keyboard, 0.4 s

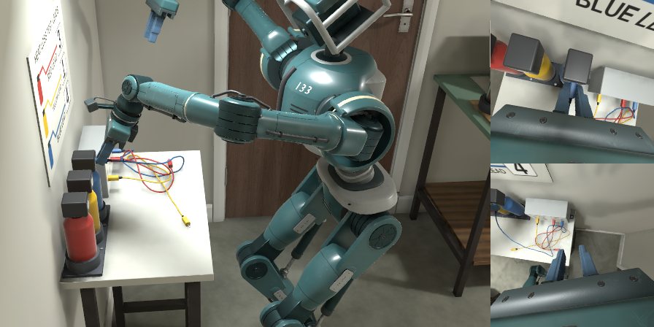R -247 606 1616, -35 92 -17, -44 0 90, 27. L -324 782 1243, -47 88 -5, -13 -1 99, 12. Base. Camera 966, 2 53 84, 100 -3 0

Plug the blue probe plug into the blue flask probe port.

L> x12
